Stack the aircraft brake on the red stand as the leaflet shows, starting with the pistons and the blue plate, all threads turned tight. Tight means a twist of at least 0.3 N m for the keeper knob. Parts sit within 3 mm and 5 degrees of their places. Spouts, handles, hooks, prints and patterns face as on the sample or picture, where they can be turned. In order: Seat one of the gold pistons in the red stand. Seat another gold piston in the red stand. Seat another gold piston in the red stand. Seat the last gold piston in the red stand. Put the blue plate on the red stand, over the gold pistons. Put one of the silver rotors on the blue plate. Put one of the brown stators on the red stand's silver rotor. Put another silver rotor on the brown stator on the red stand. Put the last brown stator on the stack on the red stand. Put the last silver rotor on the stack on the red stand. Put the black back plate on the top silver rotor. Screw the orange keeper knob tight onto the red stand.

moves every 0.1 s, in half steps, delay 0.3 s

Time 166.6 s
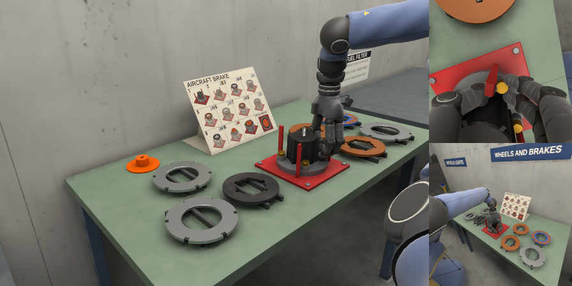C525 R575617487501600499529499404011t500482676i515516678m485515678e668507433

Rt500496500i500504500m500505500
Rt500489500i500513500m500513500
Rt500481500i500520500m500520500
R500492498t500475500i500525500m500525500
R500464498t500473500i500527500m500527500
R500434498t500473500i500528500m500528500
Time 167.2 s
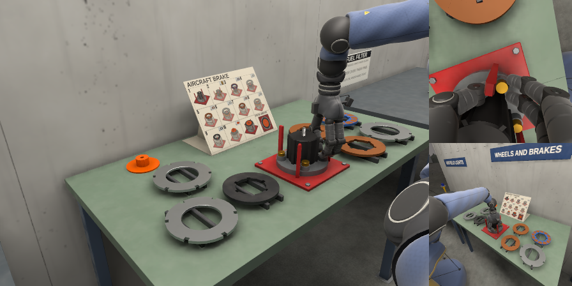C525 R575616487501600499529499404019t500478677i515519678m485519678e668506433

R500414502t500472500i500528500m500528500
R503414508500504500500t500474500i500528499m500527499
R509428521500514500500t500473500i500525500m500522500
R517448534500526500500t500481500i500520500m500517500
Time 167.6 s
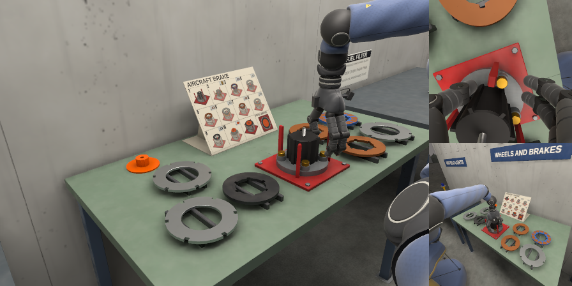C525 R575609487501600500529499404084t500445677i515552679m485552679e667503429

R521468550500534500500i500513500m500511500
R523484555500536500500t500495499m500508499
R526496559500536498500t500498499
R526502559500536498500e474488516
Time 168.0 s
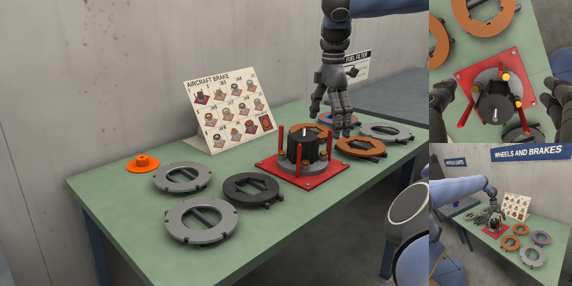C525 R576595490500600500522500402143t500415678i515582679m485580679e664497424

R524506557500536500500e465478507
R524506557502536500500e474492516
R526506557502536500500
R528508559502536500500
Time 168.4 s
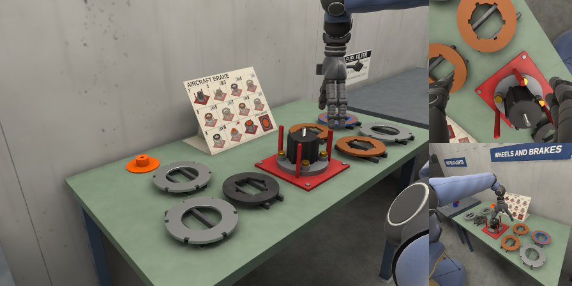C525 R582593505500600498491498400152t500408677i515591678m485590678e660495427

R526508559502536500500
R524508557502534500500
R524508557502534500500e467494525
R524508557500536500500e459488524
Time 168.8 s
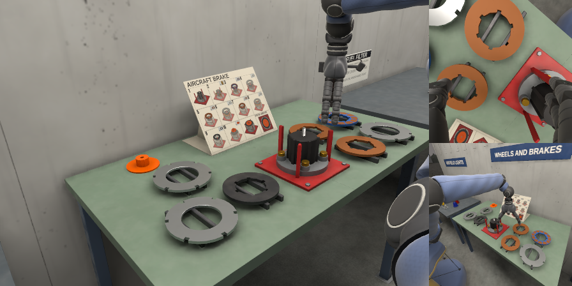C525 R588595518500600498464498407152t500408676i515591678m485590678e656495431

R526504557502536498500
R526508559502536500500
R528508559502536500500
R526508557502536500500e470512536
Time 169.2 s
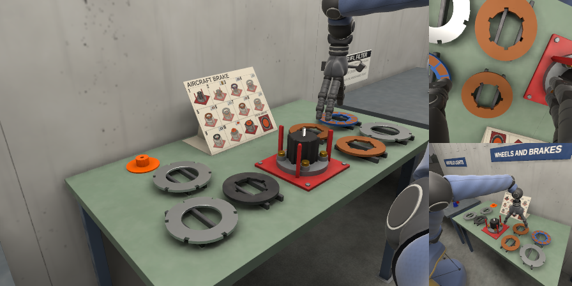C525 R593597531499600498441498420152t500408676i515591678m485590678e651495436

R524506557502536500500e460502531
R524504557502536500500e466512537
R526506557502534500500
R528508557502536500500
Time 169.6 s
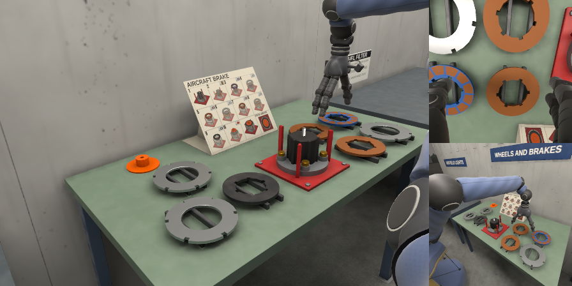C525 R599600543499600498423498436152t500408676i515591678m485590678e646498444

R526506559502536500500e463520541
R524506559502536500500e455516540
R524508557502536500500e466528545
R525514555502536500500e474540550
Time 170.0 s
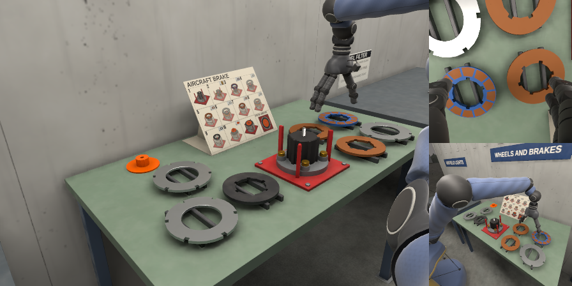C525 R605602557498600498407498463152t500408676i515591678m485590678e640501451

R525520553502534500500e468534545
R522524547502534500500e469534542
R517530534502532500500e489542538
R511534521502526502500e506544529
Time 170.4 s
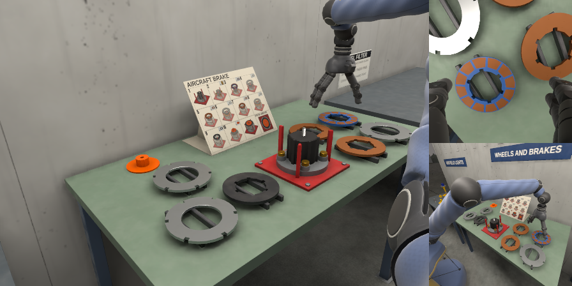C525 R609604569498600498401498486152t500408676i515591678m485590678e633505459

R505522507502514502500e507530519
R502504500502504500500e502516512
R499494496
hold
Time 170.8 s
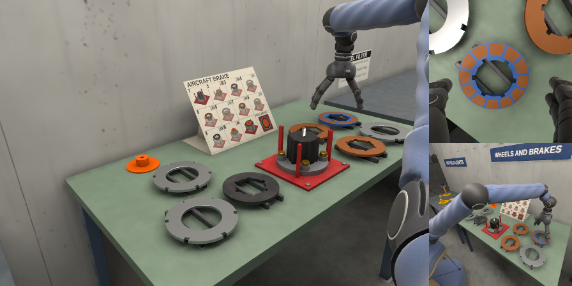C525 R614612579497600499401497513152t500408676i515591678m485590678e630512466

hold
hold
R502498498
hold
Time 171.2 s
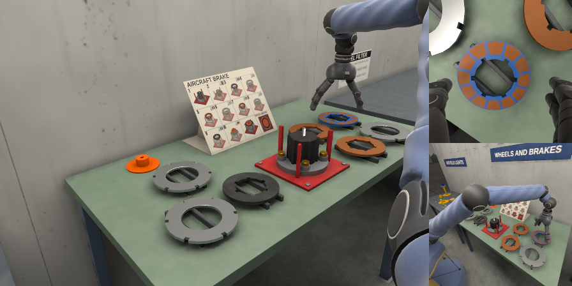C525 R614613579497600500401497515152t500408676i515591678m485590678e631512466

hold
R501496496
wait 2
Rt500499499i500501499m500502499
Rt500491495i500509495m500510495
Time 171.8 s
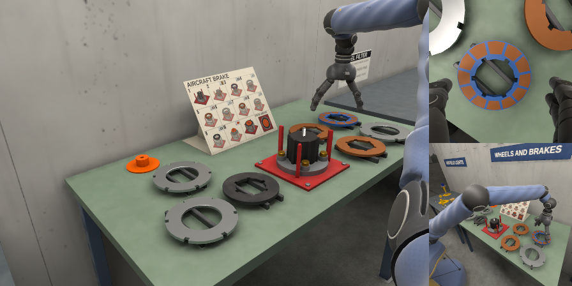C525 R614613579497600500401497515152t500408676i515591678m485590678e631512466

Rt500482488i500519489m500519489
Rt500475483i500524484m500524485
Rt500481485i500520486m500520486
hold
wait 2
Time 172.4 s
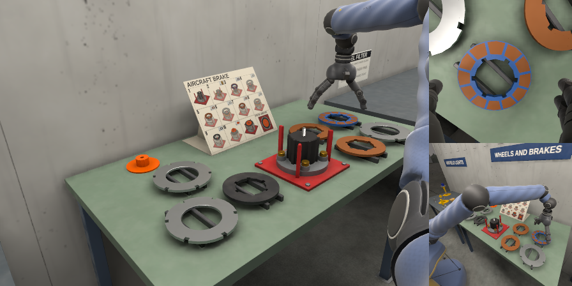C525 R614613579497600500401497515152t500392666i515606670m485606669e631512466

Ri500501499
R500510498t500510509i500491505m500491506
R500532498t500513511i500488508m500487509
R500546498t500507506i500488508m500488508
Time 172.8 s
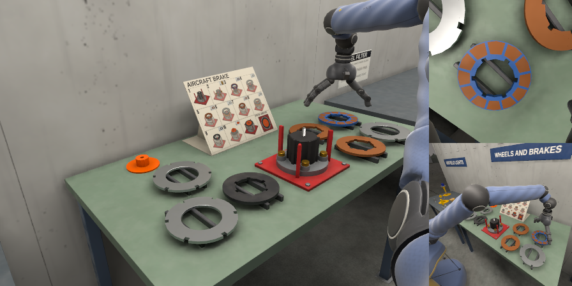C525 R614613579497600500401497515152t500381657i515618661m485617661e631512466

R502544498t500506504i500498501
R499534496i500498501
R499524496t500505504i500497502m500497502
R502512498t500501500i500498501m500499500
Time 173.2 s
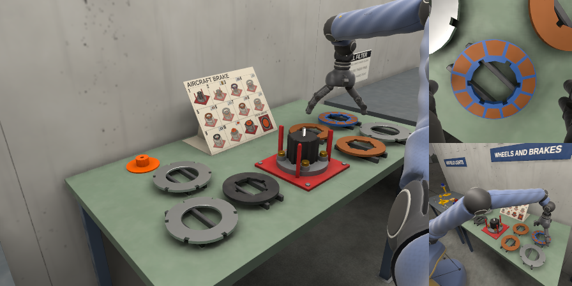C525 R614621579497600500401497515152t500391666i515607668m485606668e634516467

Rt500503502i500496503m500497502
R502498498t500499499i500499500m500501499
hold
Ri500501499
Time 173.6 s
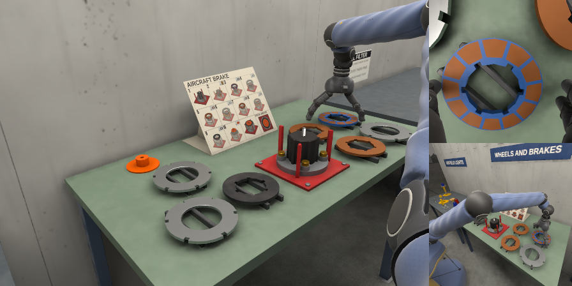C525 R614626579497600500401497515152t500395668i515605669m485603670e636519468

Ri500492505m500491505
Ri500490505m500490505
Ri500490505m500490505
Ri500489504m500489504
Ri500491504m500490504
Ri500492503m500491503
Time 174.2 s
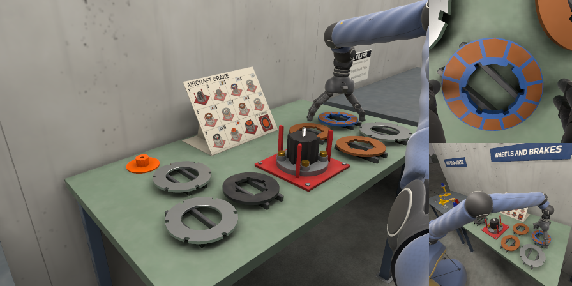C525 R614626579497600500401497515152t500394667i515601671m485601671e636519468

Ri500495502m500495502
hold
hold
hold
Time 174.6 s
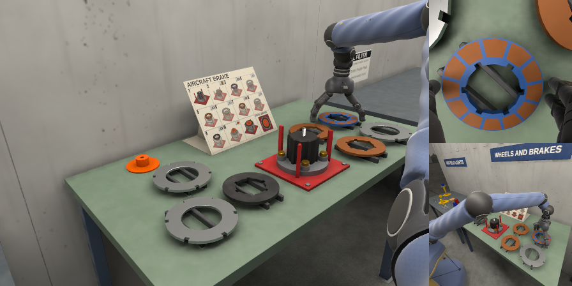C525 R614626579497600500401497515152t500394667i515588677m485587677e636519468

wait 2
Rt500522509i500494500m500495500
hold
Ri500494500m500495500
Rt500507504i500494500m500495500
Rt500505503i500499500m500499500
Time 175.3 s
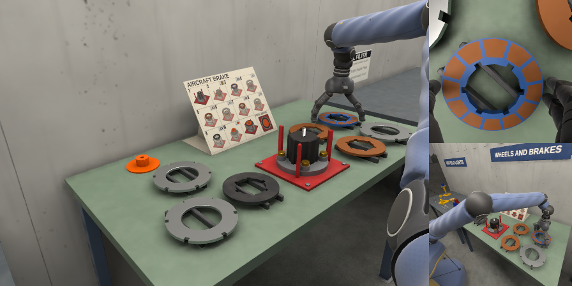C525 R614626579497600500401497515152t500397669i515584678m485583678e636519468

Rt500516506i500490502m500490502
R500498498500498502500t500531508i500482503m500482503
Rt500541508i500473504m500473504
Rt500539508
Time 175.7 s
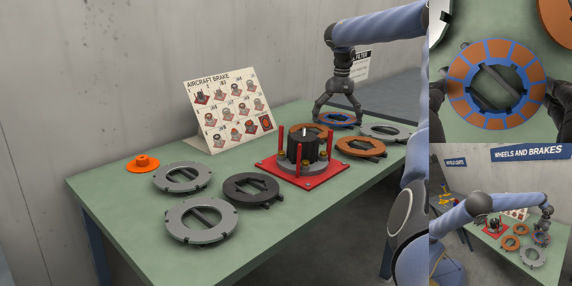C525 R614626579498600500401498515150t500407674i515578677m485579678e636519468

Ri500472504
Rt500537507
Rm500472503
hold
Ri500486502m500486502
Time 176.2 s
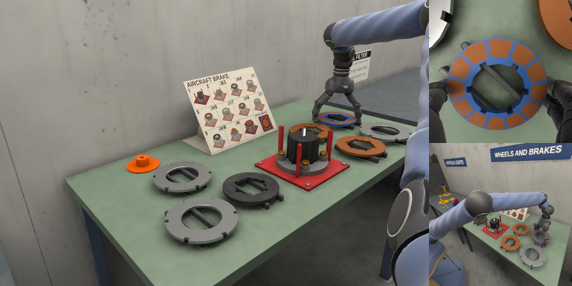C525 R614626579498600500401498514146t500410675i515579678m485579678e636519468

Ri500483502m500485502
Rt500536507i500482503m500484503
Rt500534506m500482503
Rt500533506
Ri500481503m500482503
Ri500482503
hold
hold
R497498496501502504500
hold
hold
Rt500514504i500488503m500489503
Rt500527505i500479504m500479504
Rt500538505i500470504m500470504
Ri500471504m500471504
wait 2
